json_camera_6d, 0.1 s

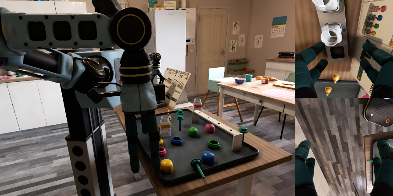R -14 95 371, 5 96 29, -16 -28 95, 112, tips 19 -66 131, 19 66 131, -19 66 131, -19 -66 131. L 77 -116 1479, 5 95 30, 92 -16 37, 64, tips 18 40 131, 19 -40 131, -19 -40 131, -19 40 131. Base. Camera 492, -5 -96 -29
{"right": {"position": [-0.014, 0.095, 0.371], "rotation": [-0.985, 0.095, -0.141, -0.162, -0.276, 0.948], "gripper": 0.112, "thumb": [0.019, -0.066, 0.131], "index": [0.019, 0.066, 0.131], "middle": [-0.019, 0.066, 0.131], "ring": [-0.019, -0.066, 0.131]}, "left": {"position": [0.077, -0.116, 1.479], "rotation": [-0.399, -0.258, 0.880, 0.915, -0.162, 0.368], "gripper": 0.064, "thumb": [0.018, 0.040, 0.131], "index": [0.019, -0.040, 0.131], "middle": [-0.019, -0.040, 0.131], "ring": [-0.019, 0.040, 0.131]}, "base": [0.000, 0.000, 0.000]}

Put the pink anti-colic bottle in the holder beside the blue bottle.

{"right": {"position": [-0.014, 0.095, 0.371], "rotation": [-0.985, 0.096, -0.141, -0.162, -0.277, 0.947], "gripper": 0.112, "thumb": [0.019, -0.066, 0.131], "index": [0.019, 0.066, 0.131], "middle": [-0.019, 0.066, 0.131], "ring": [-0.019, -0.066, 0.131]}, "left": {"position": [0.134, -0.131, 1.415], "rotation": [-0.318, -0.265, 0.910, 0.947, -0.133, 0.292], "gripper": 0.065, "thumb": [0.018, 0.040, 0.131], "index": [0.019, -0.040, 0.131], "middle": [-0.019, -0.040, 0.131], "ring": [-0.019, 0.040, 0.131]}, "base": [0.000, 0.000, 0.000]}
